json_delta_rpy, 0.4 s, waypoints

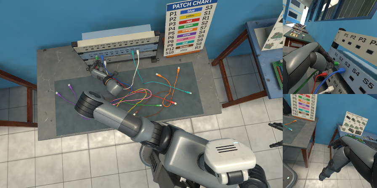R 307 -421 224, -7 30 -95, 98 18 -1, 96, tips 17 -13 122, 29 106 123, 6 107 125, -18 107 121. L 351 684 198, 79 49 -37, 42 -87 -26, 0, tips 15 -40 124, 24 -48 124, 6 -48 124, -13 -40 63. Base. Camera 62 264 1196, 20 8 -98, 37 -93 0

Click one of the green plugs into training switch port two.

{"right": {"position": {"x": 2.9, "y": 1.8, "z": -0.2}, "rotation": {"roll": -0.1, "pitch": 0.2, "yaw": 0.0}, "thumb": {"thumb_x": -0.1, "thumb_y": 0.1, "thumb_z": 0.0}, "index": {"index_x": 0.0, "index_y": -0.1, "index_z": 0.0}, "middle": {"middle_x": 0.0, "middle_y": -0.1, "middle_z": 0.0}, "ring": {"ring_x": 0.0, "ring_y": -0.2, "ring_z": 0.1}}, "left": {"position": {"x": 10.4, "y": 4.0, "z": -2.4}, "rotation": {"roll": 0.0, "pitch": 0.0, "yaw": -0.2}, "thumb": {"thumb_x": 3.0, "thumb_y": -8.6, "thumb_z": -2.3}, "index": {"index_x": 0.0, "index_y": 3.5, "index_z": -0.8}, "middle": {"middle_x": 0.0, "middle_y": 3.0, "middle_z": -1.2}, "ring": {"ring_x": -0.1, "ring_y": 0.0, "ring_z": 0.1}}}
